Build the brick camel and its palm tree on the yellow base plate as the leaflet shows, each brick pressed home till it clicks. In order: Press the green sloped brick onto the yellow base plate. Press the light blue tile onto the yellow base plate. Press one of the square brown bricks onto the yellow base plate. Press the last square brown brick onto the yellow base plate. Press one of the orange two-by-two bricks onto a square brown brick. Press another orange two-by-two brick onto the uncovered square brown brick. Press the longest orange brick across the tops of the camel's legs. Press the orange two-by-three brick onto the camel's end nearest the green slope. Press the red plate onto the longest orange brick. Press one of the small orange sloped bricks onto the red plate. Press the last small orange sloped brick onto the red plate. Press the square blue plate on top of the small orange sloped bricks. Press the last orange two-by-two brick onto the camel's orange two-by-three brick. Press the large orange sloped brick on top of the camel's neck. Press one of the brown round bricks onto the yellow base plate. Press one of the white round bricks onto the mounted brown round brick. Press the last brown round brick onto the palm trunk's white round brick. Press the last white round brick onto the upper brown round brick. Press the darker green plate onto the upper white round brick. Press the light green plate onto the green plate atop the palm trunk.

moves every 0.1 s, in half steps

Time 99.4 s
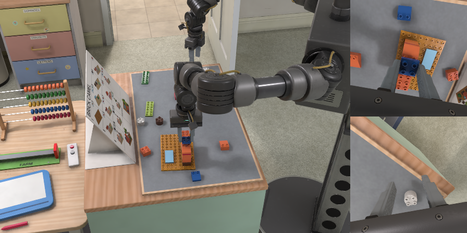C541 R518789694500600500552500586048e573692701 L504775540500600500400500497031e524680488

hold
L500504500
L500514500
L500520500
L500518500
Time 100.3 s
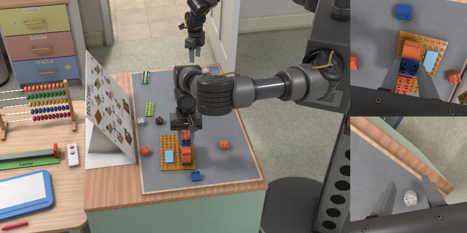C541 R518789694500600500552500586048e573692701 L504778541500600500400500497031e523683489

L500514500
hold
L500512500
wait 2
L500506500
L500502500
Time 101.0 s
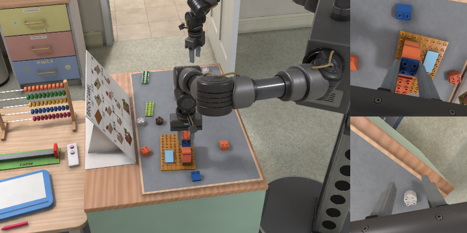C541 R518789694500600500552500586048e573692701 L504779541500600500400500497031e523683489

L500500500
L500500500500500500511
hold
hold
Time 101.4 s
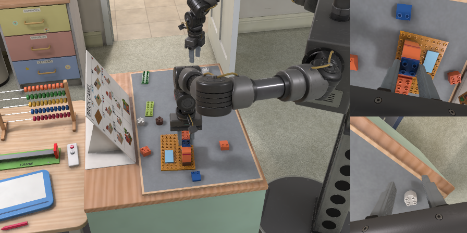C541 R518789694500600500552500586048e574692701 L504779541500600500400500497034e523683489

hold
R501500498 L500496500
R516502488 L500478500
R531506476 L492460502500508500500
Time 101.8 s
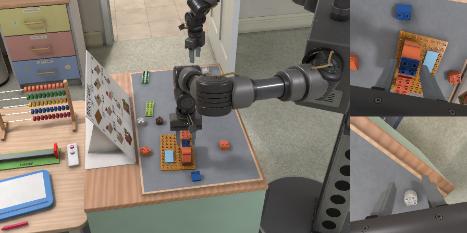C541 R519789694500600500552500586048e574692702 L504778541500600500400500497042e523682489

R546508462 L458462514500534500500e497470521
R555510456 L422478525500564500506e483478551
R548510460 L393500534500584500500e473490576
R532510472500498500500 L385520536500592500500e469516584
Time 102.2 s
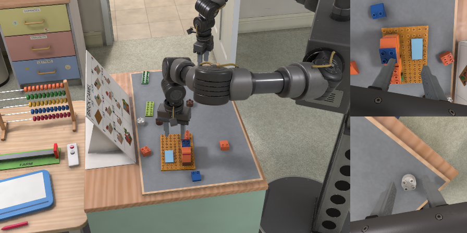C541 R528790686500600500552500586048e578691707 L492773544500600500405500532048e521678497

R517506486 L383538534500594500500e467534594
L389548533500590502500e469552596
R501498498 L410560526500572502500e475564586
L437568519500552502500e483568566
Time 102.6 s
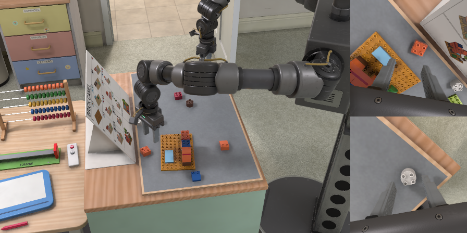C541 R530791684500600500551500586048e578692708 L470781551501600500439500579048e515687515

L467564510500528502500e491560541
L488548503
L500528498
hold
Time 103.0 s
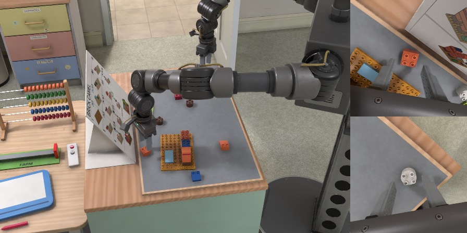C541 R530791684500600500551500586048e578692708 L466791552500600500449500586048e513696521

hold
L500500502
hold
L500510502
